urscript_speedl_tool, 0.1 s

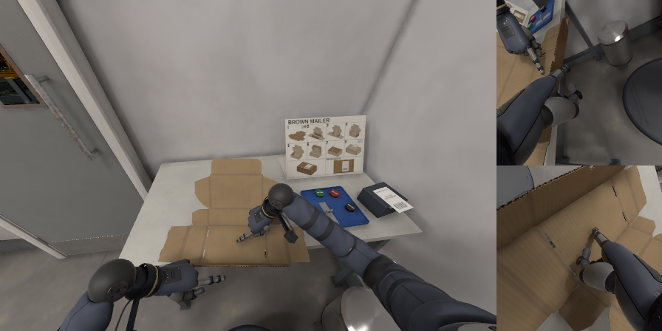R 66 579 329, 33 89 30, -90 39 -17, 0, tips 31 83 87, 27 150 88, 6 40 64, -10 38 58, -21 38 55. L -167 577 128, -2 100 -6, -90 -5 -44, 0, tips 31 -83 87, 27 -146 94, 6 -40 64, -9 -38 59, -21 -37 54. Base. Camera 1381, 0 64 77, 100 0 0

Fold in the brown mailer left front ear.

speedl(in_tool([0.000, 0.000, 0.000, 0.00, 0.00, 0.00]), a=5) # right
rq_move(255) # right
set_thumb([0.000, 0.000, 0.000]) # right
set_index([0.000, 0.000, 0.000]) # right
set_middle([0.000, 0.000, 0.000]) # right
set_ring([0.000, 0.000, 0.000]) # right
set_little([0.000, 0.000, 0.000]) # right
speedl(in_tool([-0.100, 0.157, 0.013, 0.01, -0.28, 0.15]), a=5) # left
rq_move(255) # left
set_thumb([0.000, 0.000, 0.000]) # left
set_index([0.000, 0.000, 0.000]) # left
set_middle([0.000, 0.000, 0.000]) # left
set_ring([0.000, 0.000, 0.000]) # left
set_little([0.000, 0.000, 0.000]) # left
set_base([0.000, 0.000, 0.00])
